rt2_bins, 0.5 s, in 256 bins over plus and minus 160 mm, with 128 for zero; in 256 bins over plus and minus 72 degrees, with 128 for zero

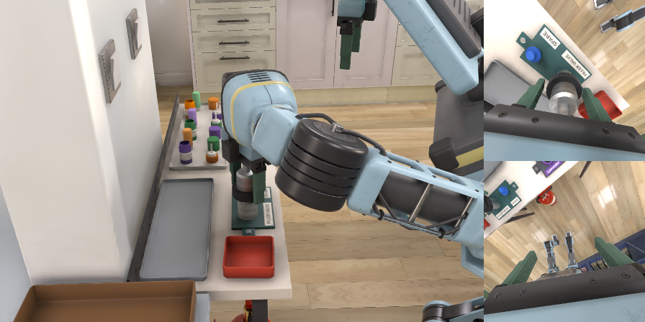R 411 -132 1131, 0 0 -100, 0 -100 0, 110. L 555 139 930, -1 0 -100, -79 62 1, 72. Base. Camera 255 940 1477, 31 -81 -49, -94 -34 -3

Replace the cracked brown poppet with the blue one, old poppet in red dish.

0 128 128 128 128 128 128 0 128 128 128 128 128 24 88 128 128 128
